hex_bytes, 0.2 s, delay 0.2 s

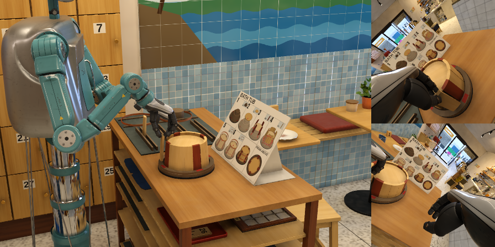R -88 601 1614, 0 100 1, 97 0 24, 19, tips 15 30 125, 21 64 126, 4 64 125. L -104 709 1876, -3 100 0, -99 -3 -13, 6, tips 16 -36 124, 21 -57 125, 5 -56 126. Base. Camera 864, 0 33 94, 100 1 0

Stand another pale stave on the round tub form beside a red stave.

800800800800800800CBA8008008008008008008008008007F87B88318027E587AFFF800800800800800800800800800800800800
